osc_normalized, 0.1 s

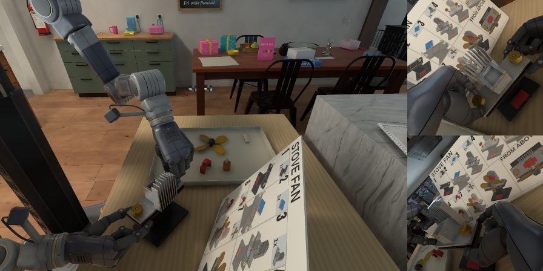R 539 -62 84, 15 97 -18, 99 -15 -1, 29, tips 14 18 124, 14 78 125, 6 45 63, -10 43 56, -22 41 51. L 559 56 114, 0 0 -100, -88 47 0, 10, tips 17 -29 124, 16 -64 125, 7 -44 67, -9 -40 59, -21 -40 54. Base. Camera 801 -249 497, -37 74 -56, 90 45 -1

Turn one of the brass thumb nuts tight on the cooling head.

[0.000, 0.000, 0.000, 0.000, 0.000, 0.000, 0.73, 0.000, 0.000, 0.000, 0.000, 0.000, 0.000, 0.000, 0.000, 0.000, 0.000, 0.000, 0.000, 0.000, 0.000, 0.000, -0.001, 0.003, 0.004, 0.005, 0.007, 0.318, 0.76, 0.000, 0.000, 0.000, 0.000, 0.000, 0.000, 0.000, 0.000, 0.000, 0.000, 0.000, 0.000, 0.000, 0.000, 0.000, 0.000, 0.000, 0.000]
